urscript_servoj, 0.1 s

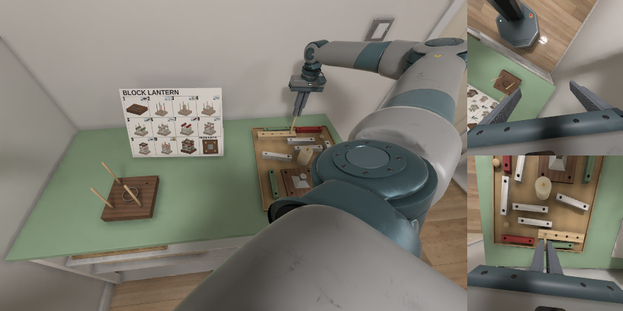R joints 66 93 -82 80 97 -75 31, 391 -763 931, -1 6 -100, 71 70 3, 6. L joints 101 47 -70 102 -76 115 -121, 562 289 1241, 0 0 -100, 0 100 0, 128. Torso joints 764. Base. Head -46 50. Camera 108 -57 1485, 44 -46 -77, -72 -70 0
servoj([1.1595, 1.6228, -1.4390, 1.3981, 1.6959, -1.3172, 0.5428]) # right
rq_move(242) # right
servoj([1.7648, 0.8234, -1.2303, 1.7757, -1.3236, 2.0086, -2.1107]) # left
rq_move(0) # left
set_torso([0.764])
set_base([0.000, 0.000, 0.0000])
set_head([-0.8019, 0.8792])

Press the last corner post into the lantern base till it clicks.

servoj([1.1891, 1.6401, -1.3899, 1.4311, 1.6786, -1.3907, 0.5679]) # right
rq_move(255) # right
set_base([0.000, 0.000, 0.0004])
set_head([-0.8005, 0.8790])
